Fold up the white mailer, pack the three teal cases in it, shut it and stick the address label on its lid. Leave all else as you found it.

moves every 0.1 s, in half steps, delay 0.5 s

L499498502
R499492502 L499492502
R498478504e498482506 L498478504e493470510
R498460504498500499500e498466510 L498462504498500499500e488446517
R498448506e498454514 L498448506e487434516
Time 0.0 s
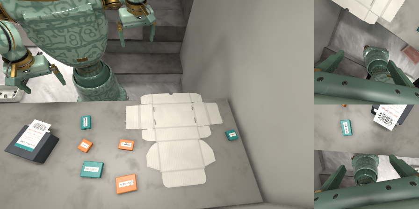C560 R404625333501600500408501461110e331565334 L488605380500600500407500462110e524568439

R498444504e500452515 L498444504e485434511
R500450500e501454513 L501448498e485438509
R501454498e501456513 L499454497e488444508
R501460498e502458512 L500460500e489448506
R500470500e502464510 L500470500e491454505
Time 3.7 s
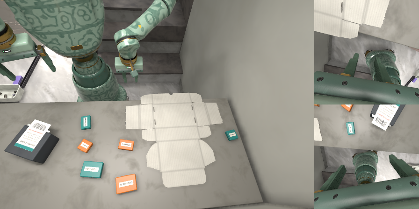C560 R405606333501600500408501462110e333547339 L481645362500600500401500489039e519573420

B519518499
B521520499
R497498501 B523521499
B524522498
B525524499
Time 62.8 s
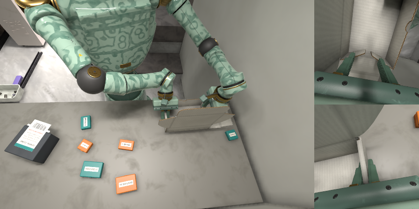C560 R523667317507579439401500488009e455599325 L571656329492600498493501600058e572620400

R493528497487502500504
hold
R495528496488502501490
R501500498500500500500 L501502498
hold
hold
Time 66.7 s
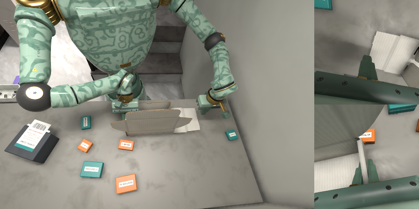C560 R479667311507577437400500490009e416602309 L568659329500600500401500489000e577613400

L511554490500504500500
L508560493
L499546497
L494530499
L492516498
L486508498
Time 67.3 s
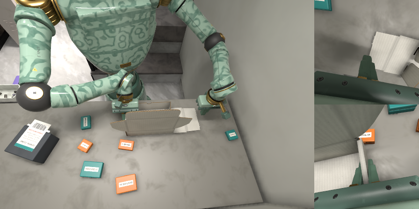C560 R479667311507577437400500490009e416602309 L568663329500600500401500490000e575615400

L480500499
L485490499
L487478498
L484468497
L479464497
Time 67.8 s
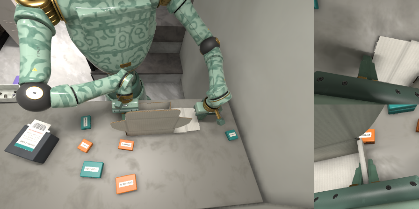C560 R479667311507577437400500490009e416602309 L568672328500600500400500491000e572619399

L473462496498502508500
L466462497499500515500
L460466496499500521500
L460474496497500525500
L491488500496500531500
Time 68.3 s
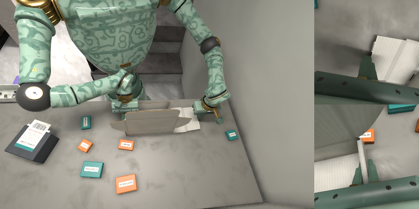C560 R478667311506577437400500490009e416602309 L566667328501600500400501490000e574616399

L530504503496500536500
L549526504496500536500
L546540502497500530500
L527530500498500517500
L509510500
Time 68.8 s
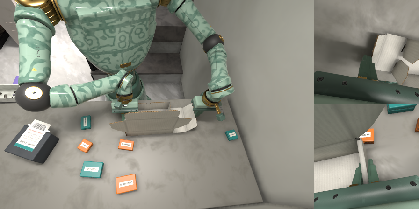C560 R478667311506577437400500490009e416602309 L558658327486599498401486491000e575614399

hold
hold
L504522491500500504500
L507540481499500511500
L496530485498500514500
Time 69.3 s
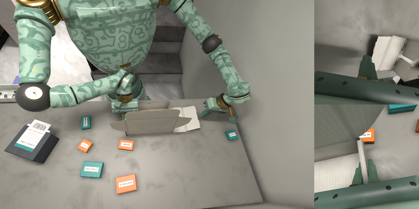C560 R478667311507577437401500489009e416602309 L567665328462592497408462492000e575616400

L483508494497500516500
L475494497498500517500
L475490497498500517500
L473490496498500514500
L468490498498500513500
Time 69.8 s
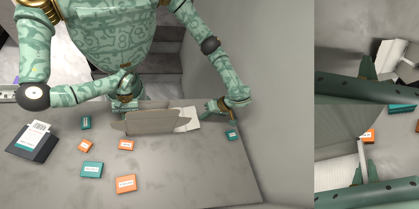C560 R478667311507577437401500489009e416602309 L568670325457590496410457492000e572617397

L463486498497500507500
L463482498493500501500e499518520
L461466497489500499500e504516524
L458450495487500500500e508508524
L452444495485500499500e508506521
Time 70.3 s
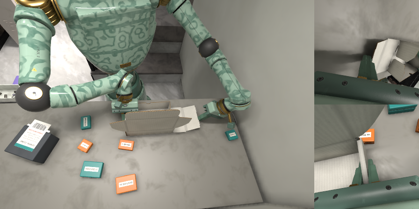C560 R478667311507577437401500489009e416602309 L562668325445583495417444493000e571619397

L444452493485500499510
L448464493487500500500
L452478490487502500519
L457494488484502501500
L464504487482500500525
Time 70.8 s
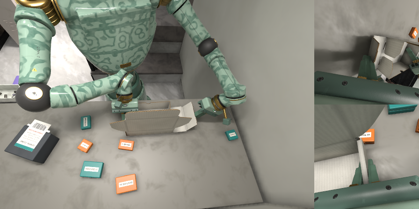C560 R478667311506577437401500489009e416602309 L552659324444582487418443497000e572621402

L468510484481500498500
L468510484481500498507
L465508485481498493500
L464506487481496489490
L469508492482492482500
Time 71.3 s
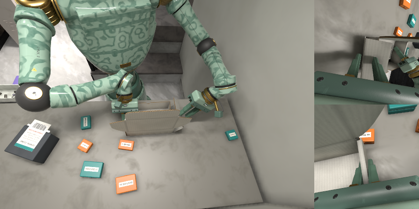C560 R478667311507577437401500490009e416602309 L540653321444580476417444506043e570626405

L475510492481488475488e473530518
L481518493480486473500
L488524492479484470500
L496528494482482469500
L503528495484480468496
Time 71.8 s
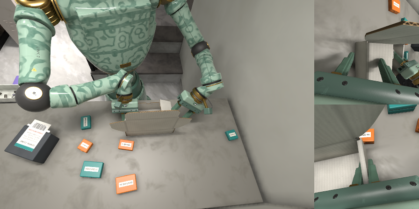C560 R478667311506577437401500490009e416602309 L530654318450577461414451514051e565632408

L506528496485480471500
L507530499489480472496
L507530499492480474500
L507526499496482476491
L509520500500488487500
